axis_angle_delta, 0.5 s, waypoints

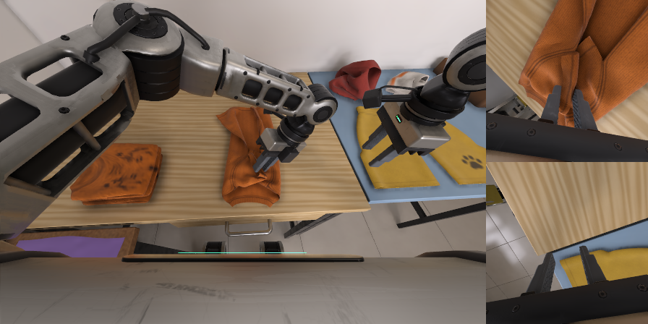R 328 -306 918, 0 0 -100, 100 -8 0, 40. L 339 -52 837, -16 44 -88, 30 -83 -47, 20. Base. Head 0 58. Camera 109 0 1232, 53 0 -85, 0 -100 0

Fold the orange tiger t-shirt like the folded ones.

left position: 0.5 -1.6 0.4; rotation: -0.91 -0.42 0.00 3.3; gripper: 2.7
base: 0.0 0.0 0.0
head: 0.0 0.1
